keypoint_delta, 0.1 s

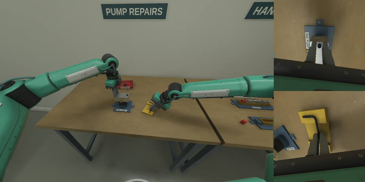R 103 476 416, -46 86 21, 78 50 -37, 4. L -137 381 458, 0 100 1, 24 -1 97, 15. Camera 1319, 0 62 79, 100 0 0

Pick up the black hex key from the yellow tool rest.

R500500500504502498497498502 L500500500499500501503500500
